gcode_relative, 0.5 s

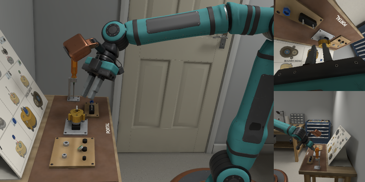R 632 -53 87, 42 43 -80, -71 70 1, 19. Camera 691 760 433, -24 -90 -36, -97 22 11

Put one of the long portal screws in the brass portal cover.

G91 G1 X-11.6 Y-14.8 Z-17.1 A1.8 B-2.3 C-29.8 S19.2
